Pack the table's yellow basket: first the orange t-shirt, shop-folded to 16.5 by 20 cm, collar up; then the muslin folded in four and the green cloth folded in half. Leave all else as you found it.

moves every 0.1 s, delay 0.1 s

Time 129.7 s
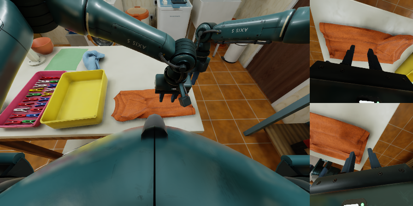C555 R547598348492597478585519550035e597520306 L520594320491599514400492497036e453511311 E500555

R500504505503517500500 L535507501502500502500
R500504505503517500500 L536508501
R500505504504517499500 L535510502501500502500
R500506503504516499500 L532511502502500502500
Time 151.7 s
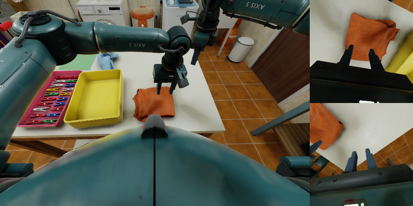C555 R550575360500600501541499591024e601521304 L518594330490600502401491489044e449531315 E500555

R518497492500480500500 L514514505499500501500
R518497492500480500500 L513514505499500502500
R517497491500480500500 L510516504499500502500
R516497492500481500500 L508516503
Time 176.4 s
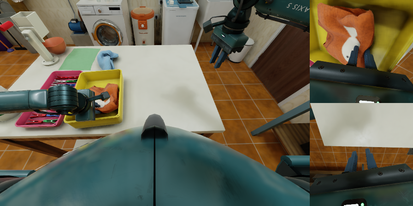C555 R567572351500600500472500596024e615521294 L442610320495591541511542410019e378539269 E500555

L500501497495500500500
L500501497494500499500
L501501496493499499500
L501501495492499499500
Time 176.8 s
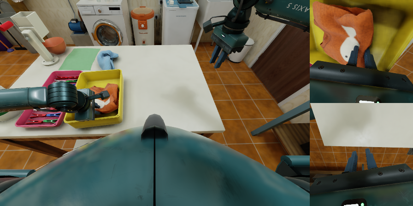C555 R567572351500600500472500596024e615521294 L442610319495593537511537408019e378538270 E500555

L501500495491500499500
L501499494490500498500
L501499494490500498500
L501499495490500498500e502494505
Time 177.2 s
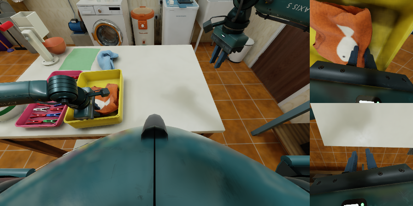C555 R567572351500600500472500596024e615521294 L443610316497597524513524404019e378537271 E500555

L501498495490500498500
R500500500 L501496496491500499500
L500493498493501499500
L500485500495500499500
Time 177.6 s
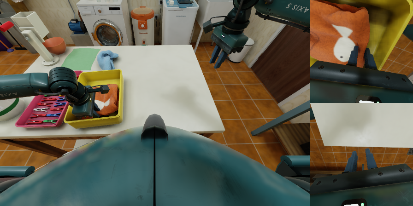C555 R567573351500600500472500596024e615521294 L443610314499600510513510401019e379536273 E500555

L500478500497500500500
L500473500498503500500
L500471500498505500500
L500469504498508500500
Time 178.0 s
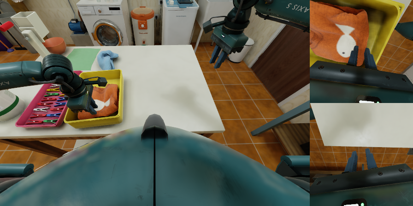C555 R567572351500600500472500596024e615521294 L443601314500600504511504401019e379533273 E500555

L499468507498511500500
L499468509498512500500
L499470509498511500500
L499473509499509500500
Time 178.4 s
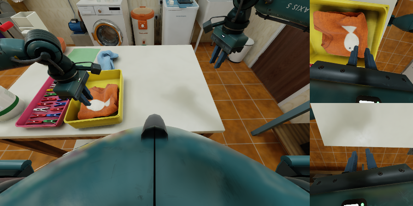C555 R567572351500600500472500596024e615521294 L443588317500600502498502400019e380529273 E500555

L499478508499507499500e503489503
L499484507500505500500
L499489505500504500500
hold
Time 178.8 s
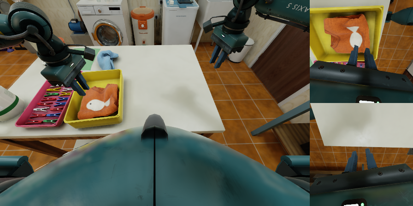C555 R567572351500600500472500596024e615521294 L442578320501600500487500401019e381525275 E500555

hold
L500500500
hold
L500500501500500500514
L499499503500501500500
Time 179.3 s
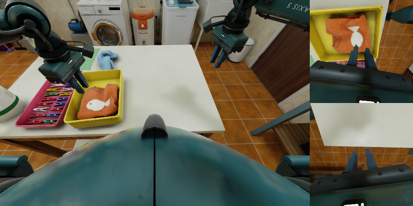C555 R567572351500600500472500596024e615521294 L442577321501600500485500401019e381525275 E500555

L499498506500503500500
L498497511500507500500
L498497515500509500500
L497496520500512500500
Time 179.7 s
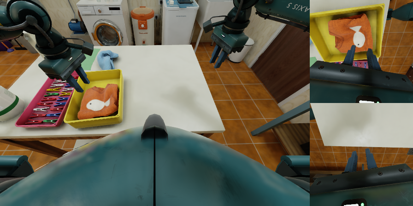C555 R567572351500600500472500596024e615521294 L441576324501600500478500402033e382524276 E500555

L496496524500515500500
L495496528500517500500
L495496530501518500500
L495496531501519500500
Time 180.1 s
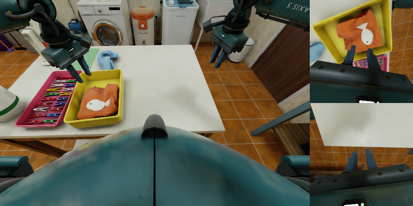C555 R567572351500600500472500596024e615521294 L440575333500600499460500408033e385524281 E500555

L495497531501519500500
L495498530500519500500
L495499530501519500500
L495499530502519501500e514496515
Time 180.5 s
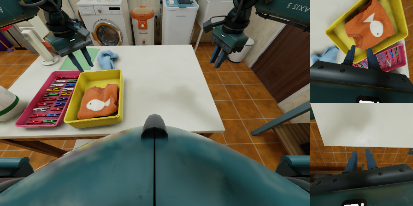C555 R567572351500600500472500596024e615521294 L438573347500600499435500424033e390524287 E500555

L495500530503519501500
L495501529504518502500
L495503528505518502500
L496503529506518502500
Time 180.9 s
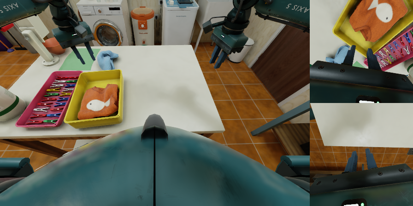C555 R567573351500600500472500596024e615521294 L436574360498600503417500444033e395523293 E500555

L495504529507518502500
L496506529506518502500
L495507528506517502500
L496507526506516502500
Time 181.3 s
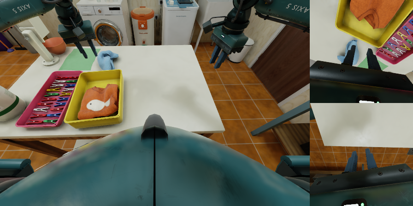C555 R567573351500600500472500596024e615521294 L434576372498599512405502468033e400525297 E500555

L496506523505515502500
L497506519504513501500
L498505515504510501500
L498504511503507501500
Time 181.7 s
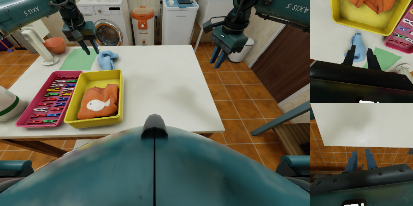C555 R567573351500600500472500596024e615521294 L433579380499598518401501486033e404527300 E500555

L499503507502505501500
L500501504
hold
L500500500
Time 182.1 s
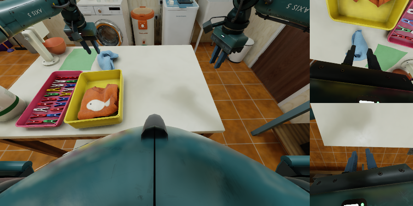C555 R567573351500600500472500596024e615521294 L432580383499598521400500494033e405528301 E500555

hold
L500501500500500500505
L500508501
L501516503
L503528505499501500500
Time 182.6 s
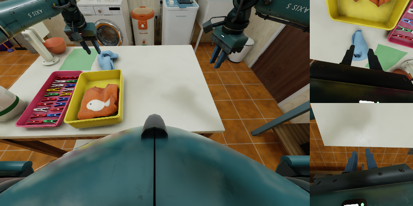C555 R567573351500600500472500596024e615521294 L432581384499598521400500494038e405528302 E500555

L504536507499502500500
L503539507499502500500
L502535506500502500500
L502530505
